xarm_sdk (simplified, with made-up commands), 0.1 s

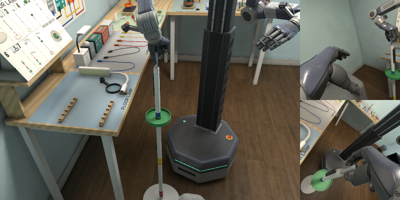R 488 -74 1095, -1 0 -100, -98 -22 1, 18, tips 15 30 124, 24 64 125, 6 63 125, -10 40 66, -22 39 59. L 287 308 1149, 40 -50 -77, -86 9 -50, 96, tips 15 12 123, 21 -106 124, 4 -106 125, -13 -107 122, -28 -104 102. Base. Camera 1308 442 1604, -66 -45 -60, -53 84 -5
right.set_servo_cartesian([488.3, -73.9, 1094.6, 179.6, 0.0, -77.4])
right.set_gripper_position(162)
right.move_thumb(15.0, 30.1, 124.2)
right.move_index(24.1, 63.6, 125.3)
right.move_middle(6.5, 63.4, 125.4)
right.move_ring(-9.7, 40.2, 65.7)
right.move_little(-21.6, 39.3, 59.1)
left.set_servo_cartesian([286.9, 307.7, 1149.2, -146.9, -23.1, -110.4])
left.set_gripper_position(850)
left.move_thumb(15.0, 12.0, 123.1)
left.move_index(21.1, -105.7, 124.2)
left.move_middle(4.0, -106.2, 125.3)
left.move_ring(-12.5, -106.9, 121.5)
left.move_little(-28.1, -104.4, 102.2)
base.move(0.0, 0.0, 0.0)

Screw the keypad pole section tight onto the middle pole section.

right.set_servo_cartesian([488.4, -73.8, 1093.0, 179.6, -0.1, -77.6])
right.set_gripper_position(76)
right.move_thumb(15.0, 34.6, 124.2)
right.move_index(24.1, 59.1, 125.3)
right.move_middle(6.5, 58.9, 125.3)
right.move_ring(-9.8, 40.2, 65.7)
right.move_little(-21.4, 39.7, 58.6)
left.set_servo_cartesian([286.8, 308.0, 1149.2, -146.9, -23.1, -110.3])
base.move(-0.1, 0.1, 0.0)
